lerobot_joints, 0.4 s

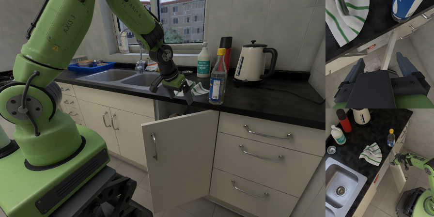R joints 37 32 14 113 3 8 -11, 455 -196 865, 45 -13 -89, -29 -96 0, 94. Torso joints 122. Camera -108 -445 1122, 76 47 -45, 50 -86 -6
{"j1.pos": 36.9, "j2.pos": 32.3, "j3.pos": 14.4, "j4.pos": 113.4, "j5.pos": 3.0, "j6.pos": 7.6, "j7.pos": -10.8, "grip.pos": 100, "t1.pos": 122.4}

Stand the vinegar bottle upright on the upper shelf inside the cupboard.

{"j1.pos": 33.4, "j2.pos": 33.5, "j3.pos": 14.6, "j4.pos": 110.2, "j5.pos": 8.0, "j6.pos": 8.9, "j7.pos": -3.2, "grip.pos": 100, "t1.pos": 122.4}
